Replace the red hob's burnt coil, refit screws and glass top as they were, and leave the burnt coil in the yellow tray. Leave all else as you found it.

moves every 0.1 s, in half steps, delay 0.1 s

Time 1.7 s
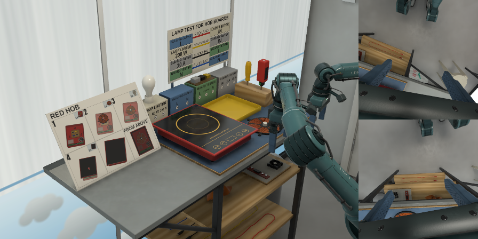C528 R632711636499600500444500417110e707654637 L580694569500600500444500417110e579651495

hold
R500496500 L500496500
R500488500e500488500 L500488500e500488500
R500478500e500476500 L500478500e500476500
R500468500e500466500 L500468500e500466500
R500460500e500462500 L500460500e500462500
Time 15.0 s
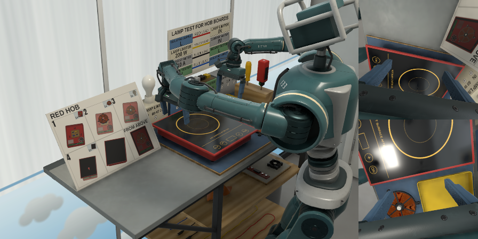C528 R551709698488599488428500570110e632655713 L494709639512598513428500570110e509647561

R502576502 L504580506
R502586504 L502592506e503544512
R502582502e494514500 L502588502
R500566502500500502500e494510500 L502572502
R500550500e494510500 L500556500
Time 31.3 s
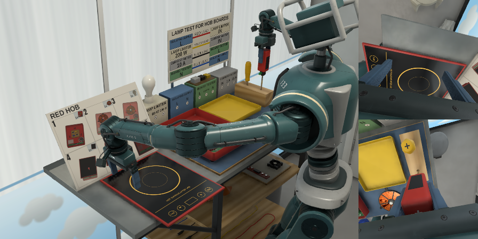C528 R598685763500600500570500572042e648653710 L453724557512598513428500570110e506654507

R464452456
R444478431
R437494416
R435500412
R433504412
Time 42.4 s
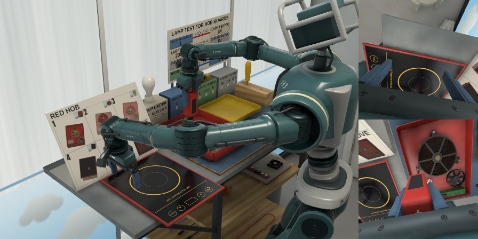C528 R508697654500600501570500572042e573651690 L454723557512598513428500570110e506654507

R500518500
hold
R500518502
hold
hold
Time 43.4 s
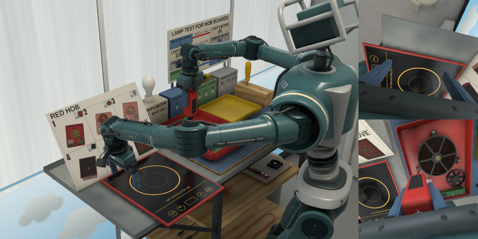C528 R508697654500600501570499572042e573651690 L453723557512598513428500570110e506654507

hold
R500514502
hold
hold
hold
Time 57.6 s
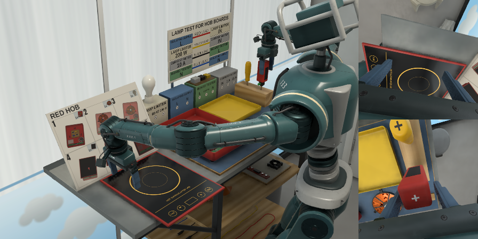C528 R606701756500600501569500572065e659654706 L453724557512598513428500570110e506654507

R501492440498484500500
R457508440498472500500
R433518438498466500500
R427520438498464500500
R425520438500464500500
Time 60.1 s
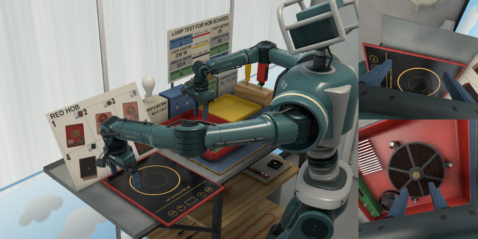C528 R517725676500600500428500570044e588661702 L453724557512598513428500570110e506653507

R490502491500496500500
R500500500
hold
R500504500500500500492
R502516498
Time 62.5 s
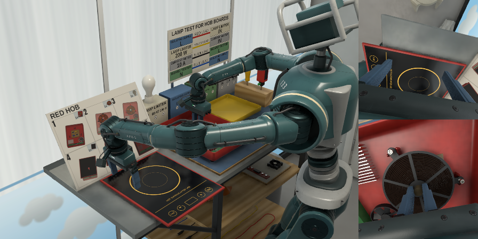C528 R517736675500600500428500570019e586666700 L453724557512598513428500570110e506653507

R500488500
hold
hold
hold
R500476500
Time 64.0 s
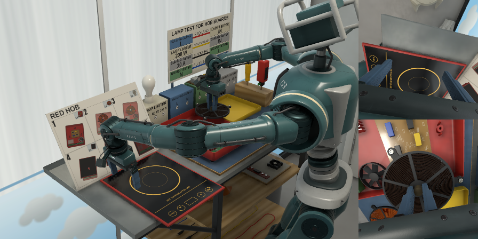C528 R537724702499600500429500570019e613659711 L453724557512598513428500570110e506654507

R561498586
R563500584
R563500584500502498500
R562500582
R556504575
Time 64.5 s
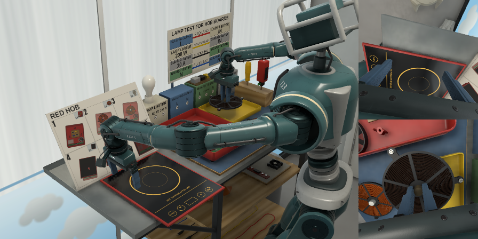C528 R555724727500600499429500571019e628658713 L453724557512598513428500570110e506654507

R537518552
R519530527
R506524508
hold
hold
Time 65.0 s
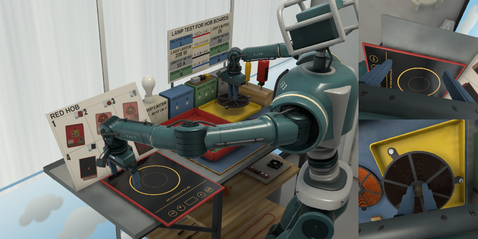C528 R561729735500600500429500571019e631660713 L453724557512598513428500570110e506654507

hold
hold
R500514500
R500528500500498500500
R502538500500496500500e494500500
R500538500e492502500
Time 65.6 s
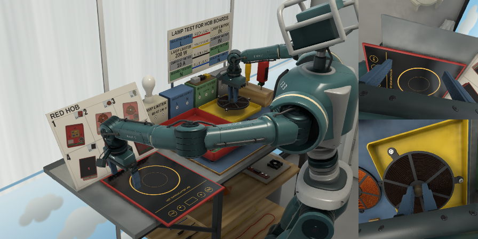C528 R560733735500600500428500570019e630660713 L453724557512598513428500570110e506654507

R500534500
R500532500
R500524500
R500516498
R502506500
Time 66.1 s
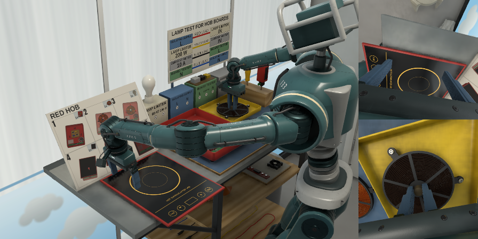C528 R560742735500600500428500569019e628662712 L453724557512598513428500570110e506653507

hold
hold
hold
R500500498500500500515
hold
hold
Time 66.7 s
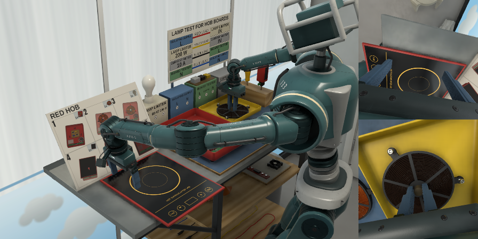C528 R561742735500600500428500569019e628662712 L453724557512598513428500570110e506653507

R500500500
hold
hold
hold
hold
R500478500
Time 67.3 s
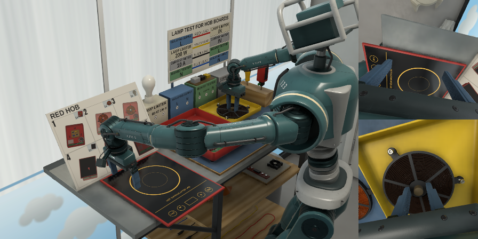C528 R561742735500600500428500569034e628662712 L453724557512598513428500570110e506653507

R502456496
R517450481
R534460464500500500510
R553476443
R568492428
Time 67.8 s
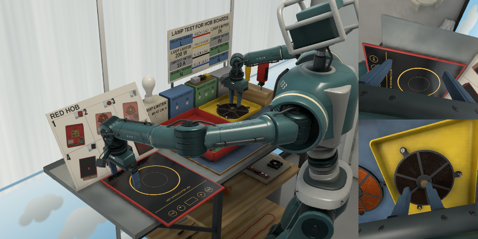C528 R566733729499600500428499569042e639659712 L453724557512598513428500570110e506653507

R577500420
R577500418
R575500416
R573502418
R564502431
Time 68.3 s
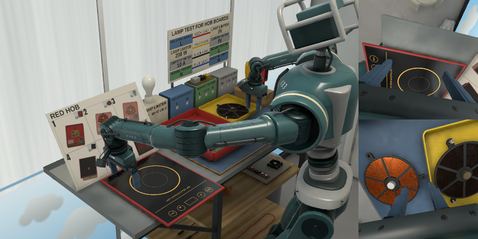C528 R587732705499600501428499569044e659655706 L453724557512598513428500570110e506653507

R551500447
R528500469
hold
hold
R500500500
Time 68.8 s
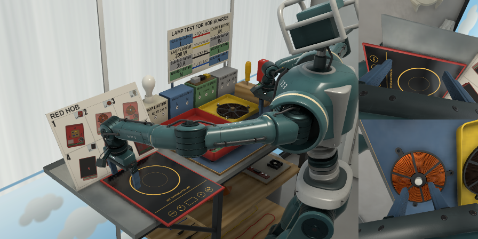C528 R594732698500600500428500569044e665654703 L453724557512598513428500570110e506653507

R500502500498500500492
R500518500
R498534500500502500500
R498540500
R500536500
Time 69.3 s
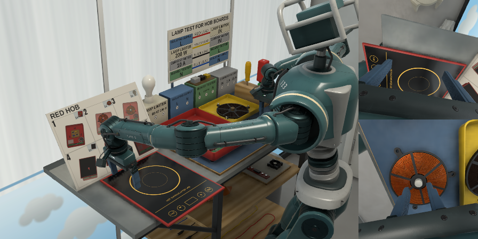C528 R594737698500600500428500570036e663654704 L453724557512598513428500570110e506653507

R500532500
R500530500
R500518500
hold
hold
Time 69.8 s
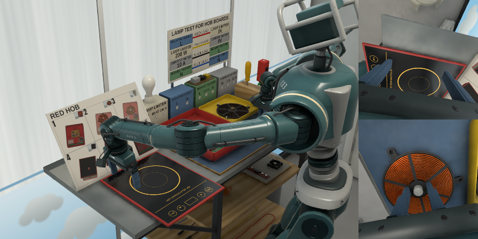C528 R594744698500600500429500570036e661655705 L453724557512598513428500570110e506653507

R500500500500500498464
R500500500
hold
hold
hold
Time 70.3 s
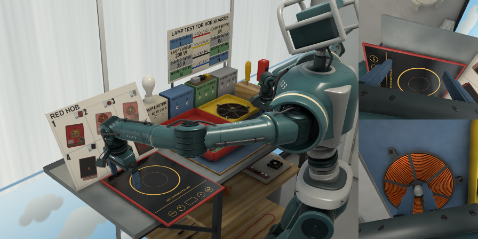C528 R594744698501600500429501570019e660655705 L453724557512598513428500570110e506653507

hold
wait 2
R500476500
R500450500
R500432500
R494426498
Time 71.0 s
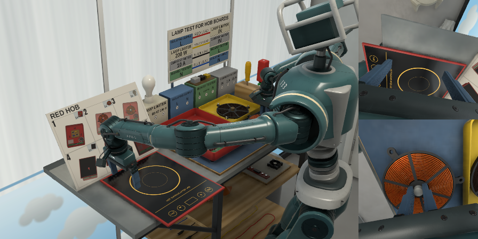C528 R594733698501600500429501570019e664654703 L453724557512598513428500570110e506653507

R468438490
R441456483
R417478477
R403492473500500502500
R399500470e390514532
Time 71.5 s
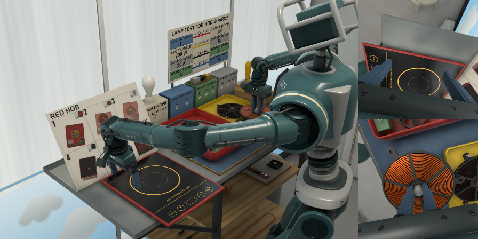C528 R578725693501600499429501570019e649657709 L453724557512598513428500570110e506653507

R399500470e389508522
R397498470502500502500e389504514
R400500468e390510504
R399498470
R401498471
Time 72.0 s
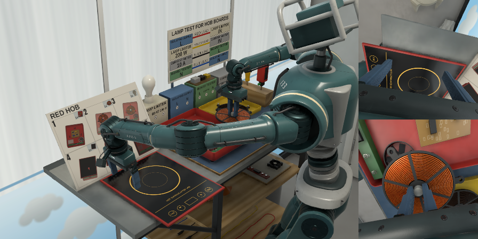C528 R550726685500600500429500570019e620660712 L453724557512598512428500570110e506653507

R401498471
R399498470
R399498470
R403500471
R425510478
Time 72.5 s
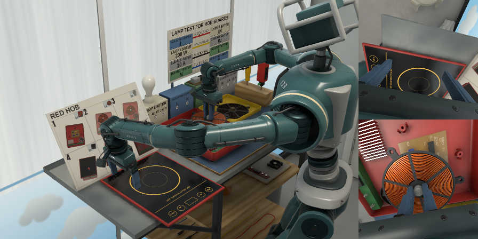C528 R524726677500600499429501570019e593662704 L453724557512598513428500570110e506653507

R451520485
R476530495
R492532500
R500520500502500500500
hold
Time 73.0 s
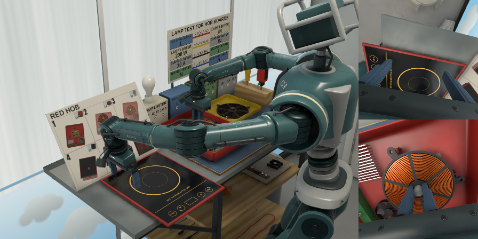C528 R517733675500600500429500570019e586666700 L453724557512598513428500570110e506653507

R500498500
hold
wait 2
R500502500
R500508498498498500500
R500512498
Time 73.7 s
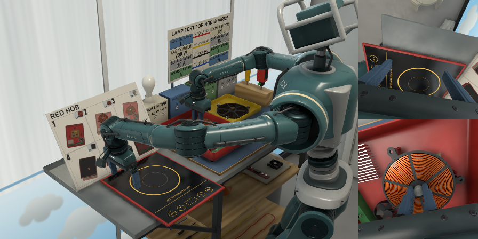C528 R517733675500600500428500570019e586666700 L453724557512598513428500570110e506653507

R500512500500500500500
R502512500
R502512500
R502508500
hold
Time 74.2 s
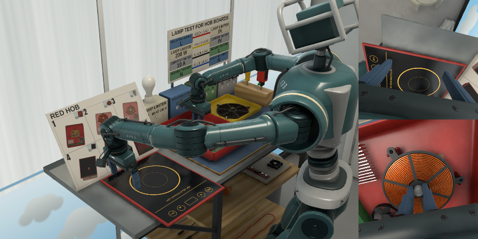C528 R517736675500600500428500570019e586667700 L453724557512598513428500570110e506653507

hold
R500498500
hold
hold
hold
R500500500500500500511
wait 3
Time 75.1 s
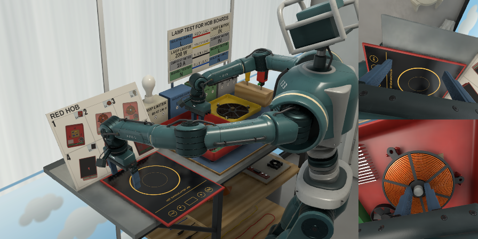C528 R517736675500600499428500570030e586667700 L453724557512598513428500570110e506653507

hold
hold
R502480500
R506460502
R521458521
R540470544500500500492
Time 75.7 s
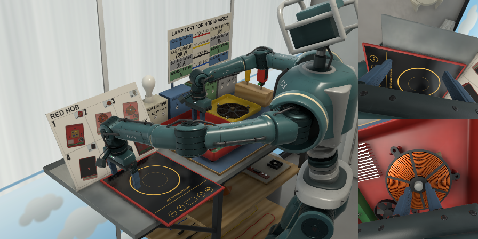C528 R519730677500600500428500570030e589665702 L453724557512598513428500570110e506653507

R558486567
R570496578
R574502582
R574502582
R574502582
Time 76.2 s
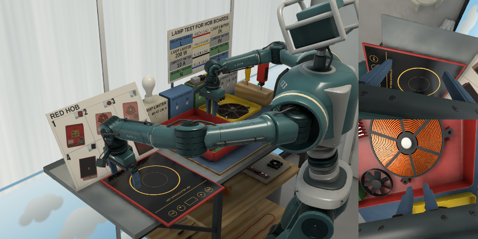C528 R537728697500600500428500570022e610662710 L453724557512598513428500570110e506653507

R572504580
R564512572
R553524559
R532538536
R511546515
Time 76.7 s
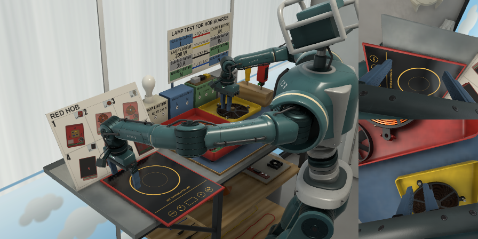C528 R552733714500600500428500570022e625662712 L453724557512598513428500570110e506653507

R502532502
hold
hold
hold
R498512500
R496524498
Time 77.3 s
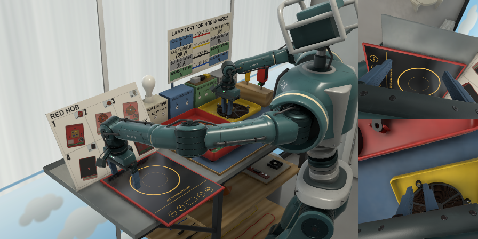C528 R552738714500600500428500570022e624664712 L453724557512598513428500570110e506653507

R498526498e490502499
R498518500
R500508502
hold
R500500500
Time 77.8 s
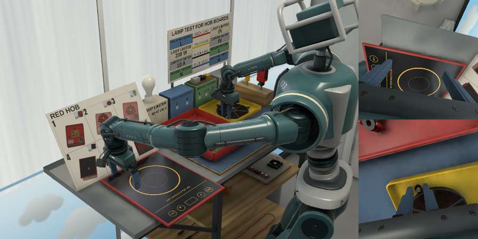C528 R551742714500600500428500570022e623664712 L453724557512598513428500570110e506653507

R500500500500500500478
hold
R500500500
hold
hold
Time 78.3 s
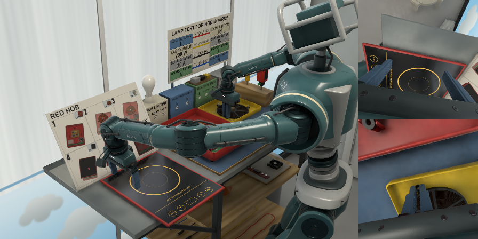C528 R551742714500600500428500570007e623664712 L453724557512598513428500570110e506653507

hold
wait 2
R500488500
R500474500
R500450500
R498434496
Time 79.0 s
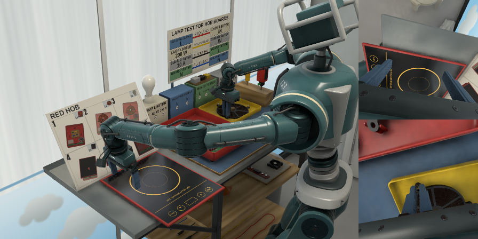C528 R551737714500600500428500570007e624663712 L453724557512598513428500570110e506653507

R485434479
R468448458
R451470435
R438490418
R435500412
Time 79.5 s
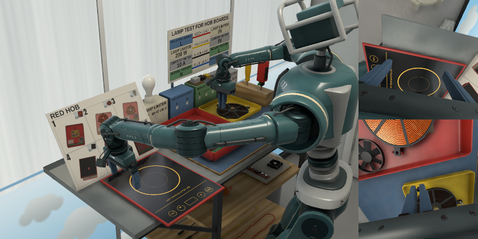C528 R542725701500600500428500570007e616661712 L453724557512598513428500570110e506653507

R435502412e419504482
R437502412e419498478
R435500410e417502471
R435500412
R435500412
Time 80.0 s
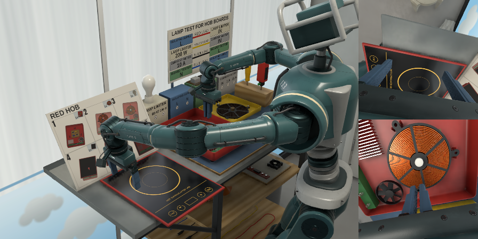C528 R524726677500600500428501570007e593662705 L453724557512598513428500570110e506653507

R437500412502500500500
R437502412
R444508423
R455518437500498502500
R474530465
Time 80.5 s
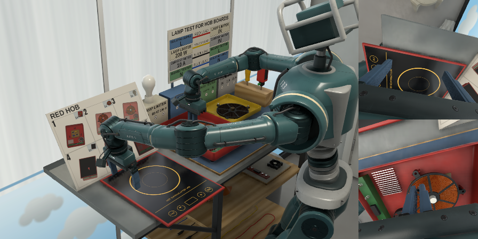C528 R509728656501600500428500569007e574665691 L453724557512598513428500570110e506653507

R491536487
R500526500
R500510502
hold
hold
R500504502
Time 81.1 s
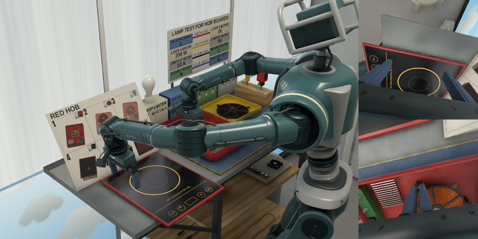C528 R508733654500600500428500569007e573667689 L453724557512598513428500570110e506653507

R500510502500502500500
R500512500
R500510500
R500510500
R500510500
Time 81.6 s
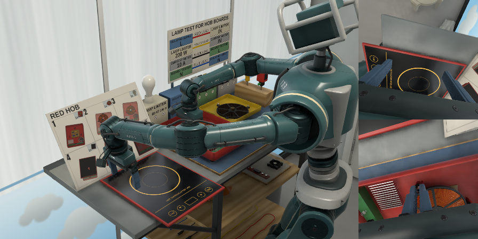C528 R508735654500600500428500570007e573669689 L453724557512598513428500570110e506653507

hold
hold
R500502498500500500513
R500500498
hold
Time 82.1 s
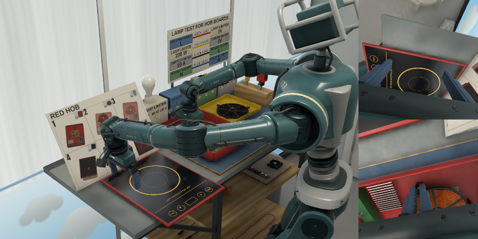C528 R508736654500600500428500570016e573669689 L453724557512598513428500570110e506653507

hold
hold
hold
R500480500
R502460504
R509456523
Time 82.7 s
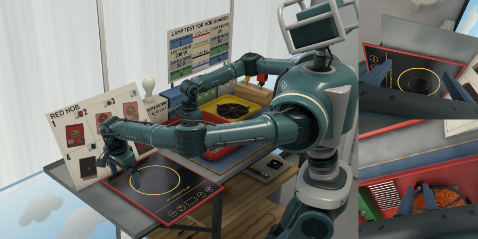C528 R508732654500600500428500570020e573667690 L453724557512598513428500570110e506653507

R517466547
R526482570498500500500
R533496588
R539502596
R539502596
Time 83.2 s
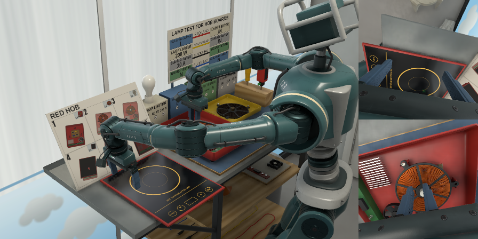C528 R515727674500600500428500570020e585664700 L453724557512598513428500570110e506653507

R537502596
R537502596
R539502596
R539502594
R537502596
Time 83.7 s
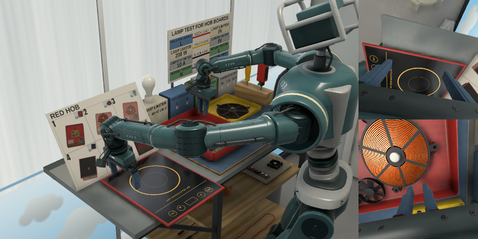C528 R525728700500600500428500570020e600664707 L453724557512598513428500570110e506653507

R537502596e537490514
R537502596
R539500596
R537500594
R537502596
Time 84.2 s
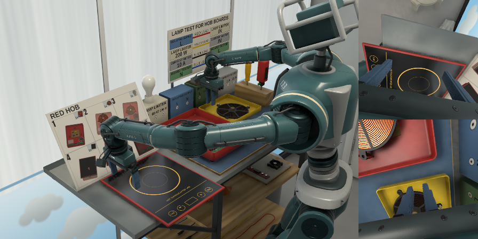C528 R535728726500600500428500570020e608662710 L453724557512598513428500570110e506653507

R537502596
R537504592
R532514582500500500500
R524526565
R514538537
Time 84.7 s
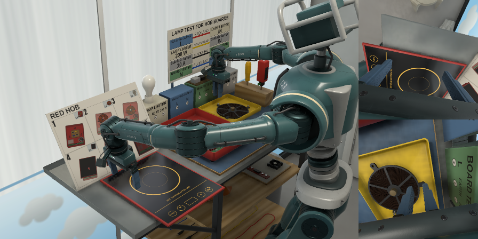C528 R545732750500600499428500570020e607664710 L453724557512598513428500570110e506653507

R505542512
R500528500
R500510500
hold
hold
R498508500
